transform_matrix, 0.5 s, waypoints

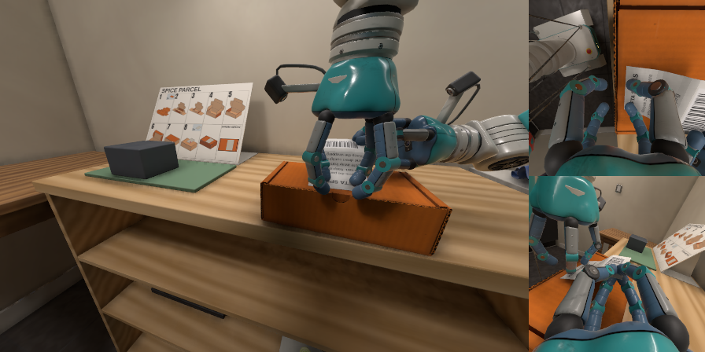R 474 -124 116, -5 100 1, 88 5 -48, 1, tips 0 -7 123, 7 0 123, 0 7 123, -7 0 123. L 384 -70 83, 1 0 -100, 87 50 1, 39, tips 0 26 123, 27 0 123, 0 -26 123, -26 0 123. Base. Camera 171 8 162, 94 8 -33, 9 -100 0
right matrix: 0.475 0.879 -0.049 0.474 0.018 0.046 0.999 -0.124 0.880 -0.475 0.006 0.116; gripper: 0.001; thumb: 0.000 -0.007 0.123; index: 0.007 0.000 0.123; middle: 0.000 0.007 0.123; ring: -0.007 0.000 0.123
left matrix: -0.495 0.869 0.014 0.384 0.869 0.495 -0.002 -0.070 -0.009 0.012 -1.000 0.083; gripper: 0.039; thumb: 0.000 0.026 0.123; index: 0.027 0.000 0.123; middle: 0.000 -0.026 0.123; ring: -0.026 0.000 0.123
base: 0.000 0.000 0.000

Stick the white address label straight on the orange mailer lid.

right matrix: 0.475 0.879 -0.048 0.472 0.018 0.045 0.999 -0.124 0.880 -0.475 0.005 0.116; gripper: 0.000; thumb: 0.000 0.000 0.119; index: -0.003 0.001 0.117; middle: 0.000 -0.005 0.116; ring: 0.002 0.001 0.118
left matrix: -0.495 0.869 0.015 0.384 0.869 0.495 -0.002 -0.070 -0.009 0.012 -1.000 0.075
